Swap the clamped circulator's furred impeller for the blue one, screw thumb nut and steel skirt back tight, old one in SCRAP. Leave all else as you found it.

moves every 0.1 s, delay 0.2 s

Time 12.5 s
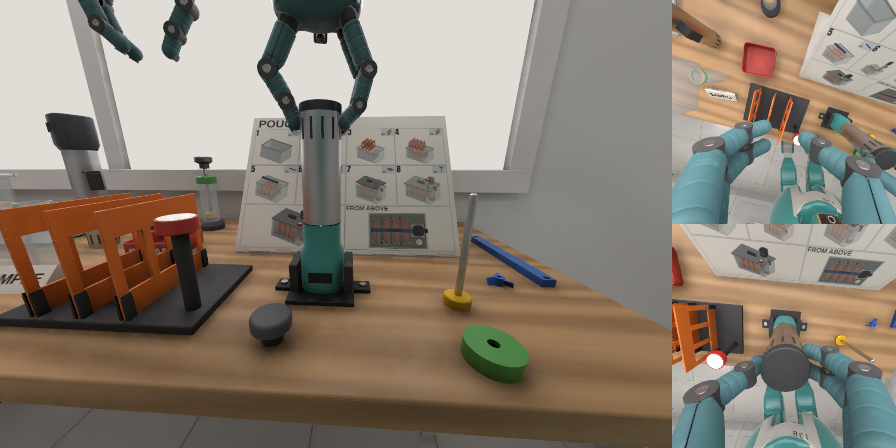C515 R496488321499600500598501518037t500473645i512527646m488527646e569445312 L443466332500600500599500517028t500523645i512478646m488478646e403425271

R501500499499445499500
R502500499499445500500e501503501
R502500499500445500500e502496498 Le500501500
R501500500500445500500e502494498
R501500500500445500500
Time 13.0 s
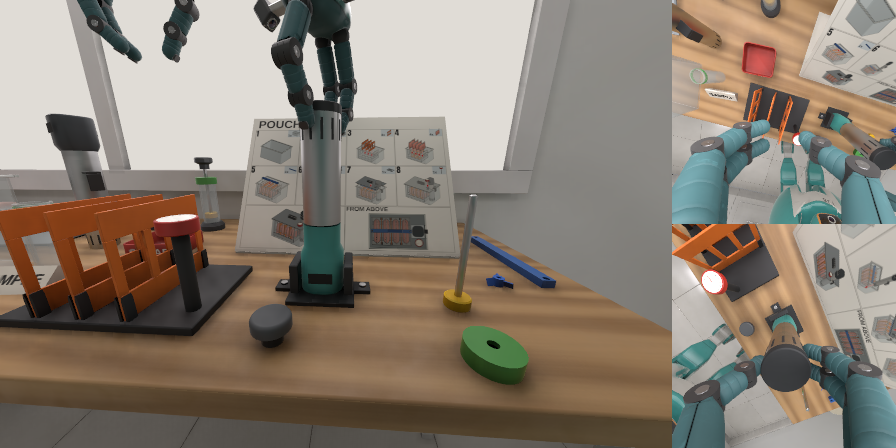C515 R496488320500600500537500593037t500473645i512528646m488527646e568447313 L443466332500600500599500517031t500525645i512477646m488477646e403425271

R501500500500444500500e501501500
R501500500500445500500e501497499
R500500500500449500500
R500500500500467500500
R500500500
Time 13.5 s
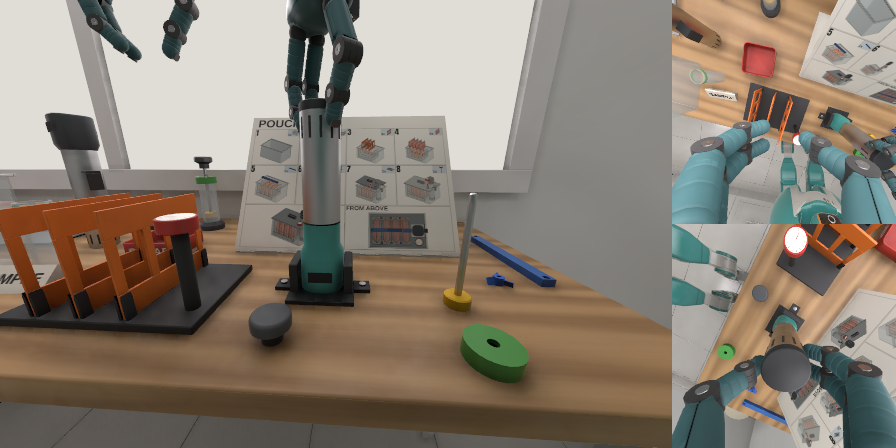C515 R497488320500600500440500580037t500473645i512528646m488528646e569445312 L443466332500600500599500517031t500525645i512477646m488477646e403425271

hold
hold
R500500500t500513496i500489497m500490497
R500500501500502500500t500499500i500499500m500499500
R500500501500505500500t500498500i500501500m500501500
R500500500500507500500t500498500i500503500m500503500
